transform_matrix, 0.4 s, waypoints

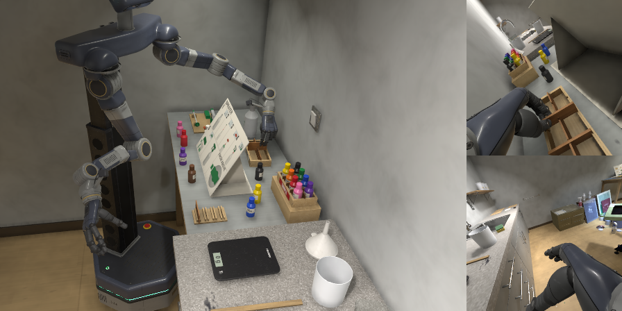R 358 -559 141, 76 7 -64, 9 -100 0, 96, tips 15 -12 123, 21 106 124, 4 106 125, -13 107 122, -28 104 102. L 534 344 77, -7 -11 -99, -52 85 -6, 0, tips 15 -40 125, 24 -54 126, 6 -55 126, -10 -42 57, -22 -41 52. Base. Camera 1037 -1272 1067, -32 78 -54, 91 41 6
right matrix: 0.640 0.089 0.763 0.358 0.058 -0.996 0.067 -0.559 0.766 0.001 -0.642 0.141; gripper: 0.096; thumb: 0.015 -0.012 0.123; index: 0.021 0.106 0.124; middle: 0.004 0.106 0.125; ring: -0.013 0.107 0.122; little: -0.028 0.104 0.102
left matrix: -0.850 -0.523 -0.065 0.534 -0.514 0.850 -0.112 0.344 0.114 -0.062 -0.992 0.077; gripper: 0.000; thumb: 0.015 -0.040 0.125; index: 0.024 -0.054 0.126; middle: 0.006 -0.055 0.126; ring: -0.010 -0.042 0.057; little: -0.022 -0.041 0.052
base: 0.000 0.000 0.000

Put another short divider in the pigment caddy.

right matrix: 0.640 0.089 0.763 0.358 0.058 -0.996 0.068 -0.559 0.766 0.000 -0.642 0.141
left matrix: -0.846 -0.525 -0.094 0.535 -0.512 0.849 -0.128 0.345 0.147 -0.061 -0.987 0.073; thumb: 0.017 -0.050 0.122; index: 0.023 -0.050 0.124; middle: 0.006 -0.050 0.124; ring: -0.011 -0.043 0.057; little: -0.021 -0.041 0.052
